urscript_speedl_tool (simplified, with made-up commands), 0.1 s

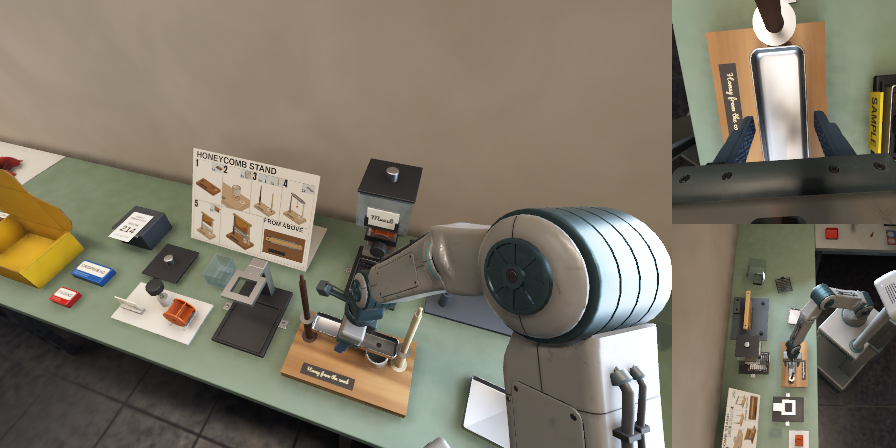R 19 715 320, -24 97 6, 30 1 95, 66. Base. Head 60 47. Camera 1617, 0 73 68, 100 0 0

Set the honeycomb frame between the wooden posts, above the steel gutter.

speedl(in_tool([0.016, 0.001, -0.056, 0.00, 0.00, 0.00]), a=5)
rq_move(103)
set_base([0.000, 0.000, 0.00])
set_head([0.00, 0.00])
